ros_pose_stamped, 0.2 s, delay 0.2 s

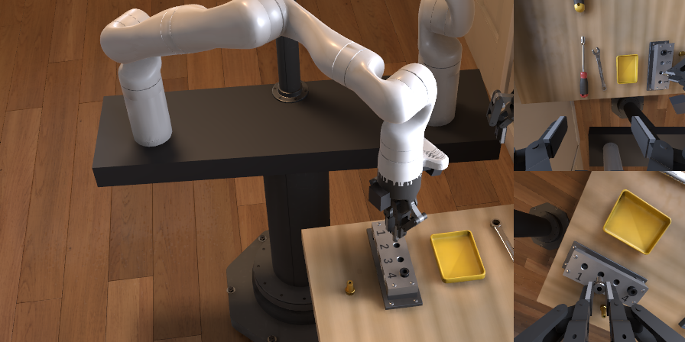R 527 172 103, 0 -1 -100, 84 54 0, 16. L 485 397 266, 0 0 -100, 0 -100 0, 85. Camera 1546 -9 1291, -70 -4 -71, 2 100 -8
right_pose: {position: {x: 0.5271, y: 0.1721, z: 0.1026}, orientation: {x: 0.481, y: 0.877, z: -0.003, w: 0.002}}
right_gripper: {position: 0.0162}
left_pose: {position: {x: 0.4849, y: 0.3974, z: 0.2659}, orientation: {x: -1.000, y: 0.001, z: -0.001, w: 0.000}}
left_gripper: {position: 0.0854}

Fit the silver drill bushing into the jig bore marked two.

right_pose: {position: {x: 0.5279, y: 0.1734, z: 0.0982}, orientation: {x: 0.480, y: 0.877, z: -0.001, w: 0.002}}
right_gripper: {position: 0.0000}
left_pose: {position: {x: 0.4849, y: 0.3976, z: 0.2658}, orientation: {x: -1.000, y: 0.000, z: 0.000, w: 0.000}}
